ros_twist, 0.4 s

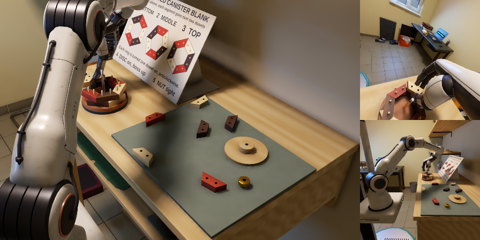R 402 522 87, -14 -10 -99, -71 70 2, 21, tips 22 45 176, 33 88 177, 9 88 178, -14 61 79, -31 59 72. Base. Camera -11 -499 661, 50 65 -57, 80 -60 2

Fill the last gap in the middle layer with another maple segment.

twist: {linear: {x: 0.000, y: 0.001, z: -0.025}, angular: {x: 0.00, y: 0.00, z: 0.00}}
gripper: {position: 0.007}
thumb: {thumb_x: 0.000, thumb_y: 0.000, thumb_z: 0.000}
index: {index_x: 0.000, index_y: 0.000, index_z: 0.000}
middle: {middle_x: 0.000, middle_y: 0.000, middle_z: 0.000}
ring: {ring_x: 0.000, ring_y: 0.000, ring_z: 0.000}
little: {little_x: 0.000, little_y: 0.000, little_z: 0.000}
cmd_vel: {linear: {x: 0.000, y: 0.000}, angular: {z: 0.000}}
